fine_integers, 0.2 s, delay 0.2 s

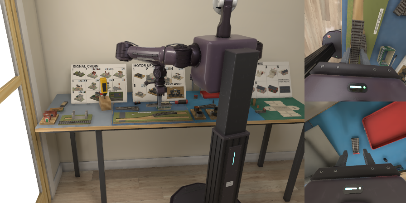R 609 -199 79, -1 0 -100, -53 -85 0, 48. L 345 229 117, -1 0 -100, 98 -22 -1, 29. Base. Camera -1077 814 792, 86 -32 -40, -35 -94 1
60933,-19937,7870,30173,-8721,-111,4837,34472,22891,11683,-24473,-19582,126,2902,0,0,0

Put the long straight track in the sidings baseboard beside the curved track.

61059,-20038,5701,30145,-8783,-37,4837,32306,18260,6524,-24870,-19196,197,0,3,1,-2
